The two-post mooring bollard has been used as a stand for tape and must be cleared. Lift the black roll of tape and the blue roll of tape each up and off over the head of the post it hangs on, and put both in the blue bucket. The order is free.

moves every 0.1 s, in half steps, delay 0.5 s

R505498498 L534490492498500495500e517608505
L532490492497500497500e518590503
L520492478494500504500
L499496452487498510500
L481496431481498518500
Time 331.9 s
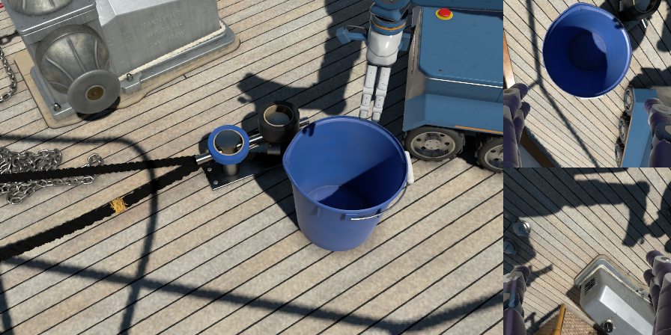C554 R528670615500600500478500402126t500425646i512574647m488574647e598567599 L551681430501600500522500598126t500575645i512426647m488426647e622598395

L467494413473500528500
R504496500 L449482394466506535500
L431466384461516540500e481442503
L416460385459526541500e441380527
L394444417458542543500e418372546
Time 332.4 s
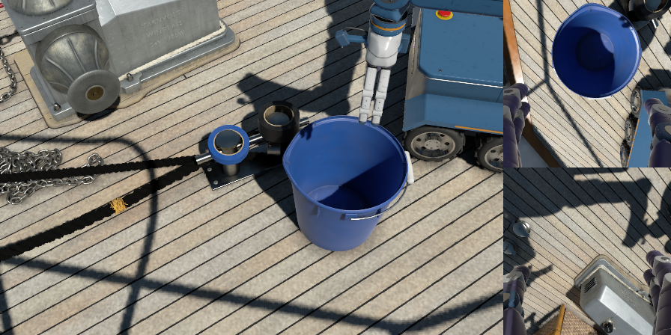C554 R528671615500600500478500402126t500425646i512574647m488574647e598567599 L549681426498600494521506598126t500575645i512426647m488426647e624603395

L376440465461562540500
L372452516465578531500
L378472559468590515500
L378478583458598502500
L382480600447600493500
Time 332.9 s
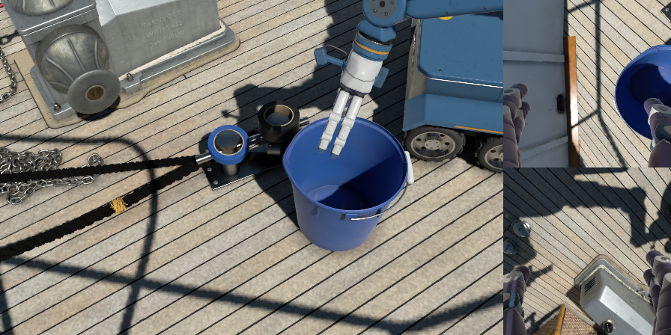C554 R528670615500600500478500402126t500425646i512574647m488574647e598567599 L526677399466587465526544586126t500575645i512426647m488426647e620592396

L393490620441604486500
L419510637442600478500
L444532648444596472500
L467544647448586469500
L488550636451574471500
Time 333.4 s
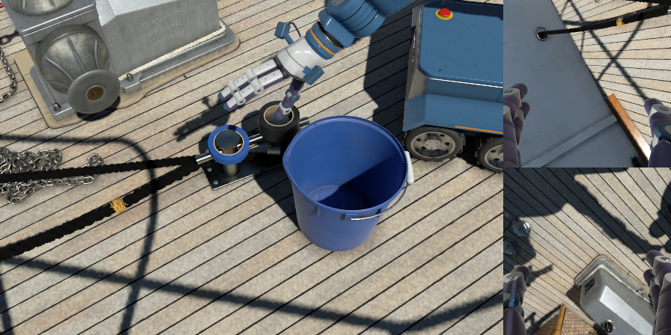C554 R528670615500600500478500402126t500425646i512574647m488574647e598567599 L491668409430569480563572530126t500575645i512426647m488426647e596571414

L503554623455566473500
L512552605461556475500
L515544582467544480500
L516530559476530485500
L516520539484520491500
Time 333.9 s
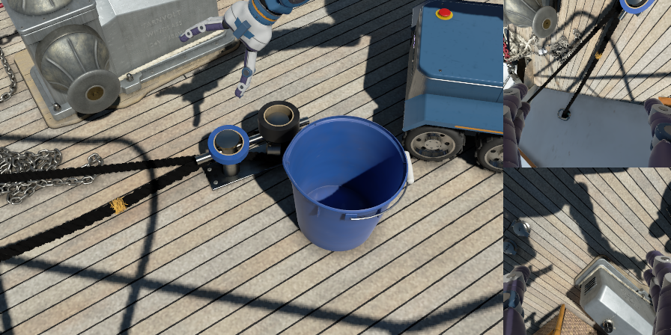C554 R528670615500600500478500402126t500425646i512574647m488574647e598567599 L473676445440580500564548441126t500575645i512426647m488426647e574574446

L512508518493510497500
L507500503
hold
hold
hold
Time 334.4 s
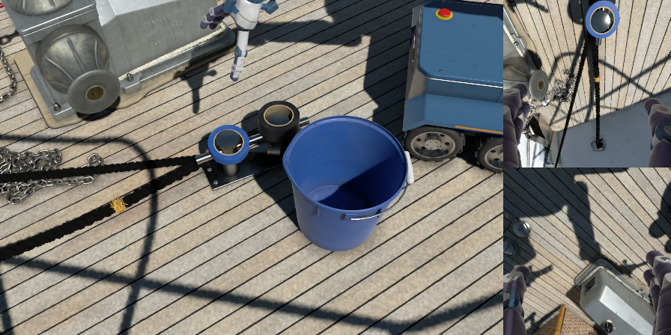C554 R528670615500600500478500402126t500425646i512574647m488574647e598567599 L476688468456590496538515409126t500575645i512426647m488426647e567583467

hold
L506494496
hold
L505494498
hold
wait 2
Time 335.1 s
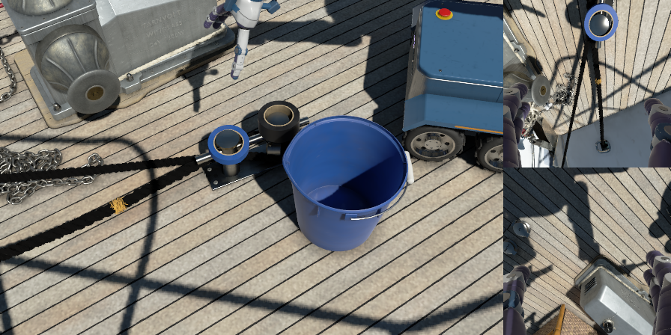C554 R528670615500600500478500402126t500425646i512574647m488574647e598567599 L476690469457590496536513408126t500575645i512426647m488426647e567584469

R504502500 L507500499
R504510500e486552503 L507508499e495552511
R504518500e486562503 L505518498e496562509
R505528498e488570504 L505526498e496570509
R503534499e488578504 L505532498e496576509
R504542500e486584503 L505540498e496584509
R504550500e486588503 L505548498e495592511
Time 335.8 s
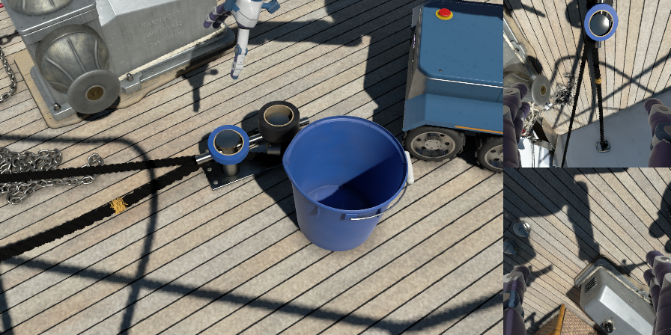C554 R528671615500600500478500402126t500425646i512574647m488574647e598567599 L476690469457590496536513408126t500575645i512426647m488426647e567584469

R505546498e486586503 L507544499e495586511
R503540499e488582504 L507540499e496582509
R504534500e488578502 L507534499e496578509
R504536500e488578504 L507536499e496580509
R504536500e488578502 L505534498e496578509
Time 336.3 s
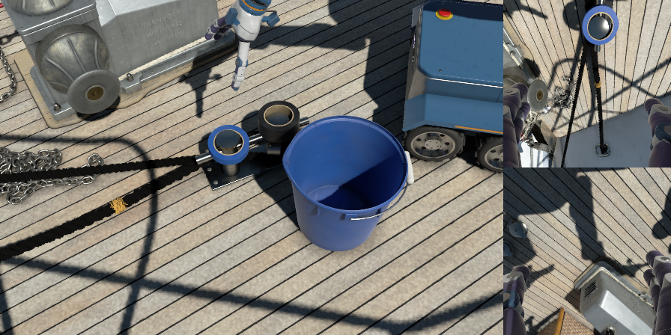C554 R528680615500600500478500402126t500425646i512574647m488574647e598575599 L476699469457590496536513408126t500575645i512426647m488426647e567592469

R503534499e488578502 L505534498e496578509
R503538497e488580502 L505538498e496580509
R505540498e488578502 L504538500e496580509
R504536500e488576502 L504532500e496574509
R504532500e490574502 L504530500e497572507
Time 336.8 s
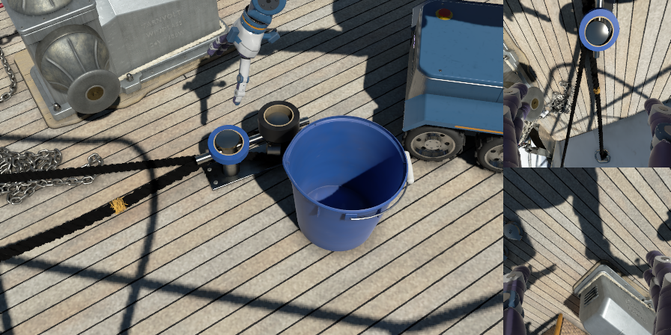C554 R528692615500600500478500402126t500425646i512574647m488574647e598587599 L476710469457590496536513408126t500575645i512426647m488426647e567604470

R504538500e488580502 L507536499e497578507
R503544499e488582502 L505544498e496582509
R503534499e488574502 L505534498e497574507
R504534500e490574502 L504534500e497574507
R504536500e490576502 L504534500e497576507
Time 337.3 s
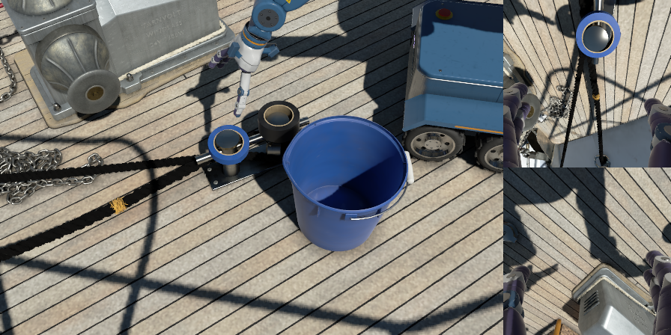C554 R528702615500600500478500402126t500425646i512574647m488574647e597597599 L476720469457590496536513408126t500575645i512426647m488426647e567614470

R504542500e488578502 L504540500e496580509
R503536499e488574502 L505536498e497574507
R503534499e488572502 L505532498e497572507
R503530499e490568502 L505528498e497568507
R504532500e490568502 L504530500e497568507
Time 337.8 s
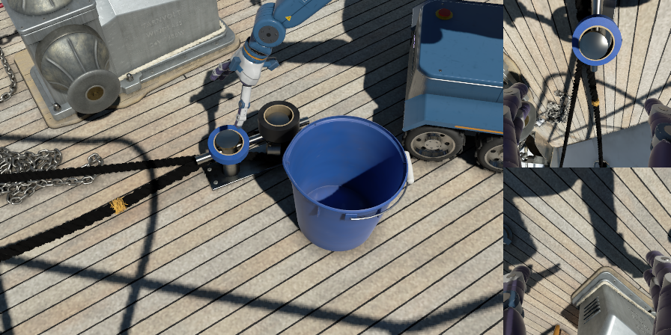C554 R528712615500600500478500402126t500425646i512574647m488574647e597608599 L476731469457590496536513408126t500575645i512426647m488426647e567625470

R504530500e490568502 L504530500e497568507
R504532500e490570502 L506532500e497570507
R503534499e490572502 L504532500e497570507
R503534499e490570502 L504532500e497570507
R503532499e490568502 L505530498e497568507
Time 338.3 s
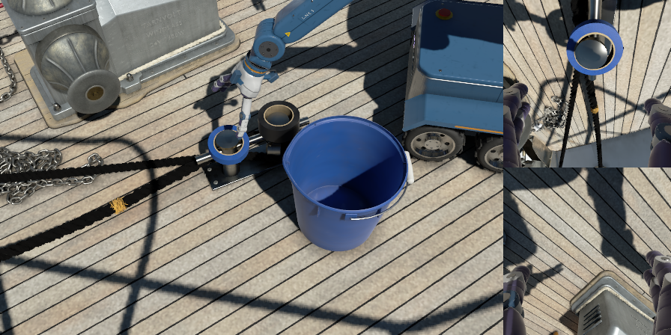C554 R528722615500600500478500402126t500425646i512574647m488574647e597618599 L476741469457590496536513408126t500575645i512426647m488426647e567635470

R503530499e490568502 L505530498e498568506
R503532499e491568501 L504532500e497570507
R504532500e491568501 L504532500e497570507
R504532500e491568501 L504530500e498568506
R503526499e493566501 L505524498e498562506
